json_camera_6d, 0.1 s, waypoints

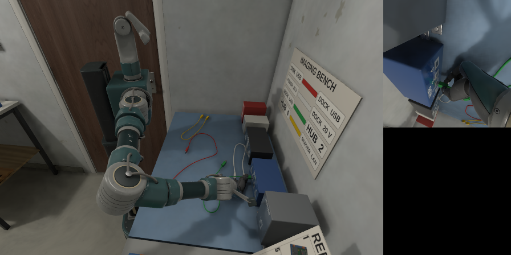R 230 217 802, 62 -41 67, 2 86 50, 0, tips 15 36 123, 16 57 126, 7 45 63, -10 43 56, -22 42 51. Base. Camera 1509, -1 -81 -59
{"arm": {"position": [0.230, 0.217, 0.802], "rotation": [0.787, 0.300, -0.539, 0.016, 0.863, 0.504], "gripper": 0.000, "thumb": [0.015, 0.036, 0.123], "index": [0.016, 0.057, 0.126], "middle": [0.007, 0.045, 0.063], "ring": [-0.010, 0.043, 0.056], "little": [-0.022, 0.042, 0.051]}, "base": [0.000, 0.000, 0.000]}

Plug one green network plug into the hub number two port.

{"arm": {"position": [0.233, 0.215, 0.801], "rotation": [0.785, 0.321, -0.530, 0.002, 0.854, 0.520], "gripper": 0.000, "thumb": [0.022, 0.066, 0.108], "index": [0.023, 0.023, 0.108], "middle": [0.007, 0.045, 0.063], "ring": [-0.010, 0.043, 0.056], "little": [-0.022, 0.042, 0.051]}, "base": [0.000, 0.000, 0.000]}
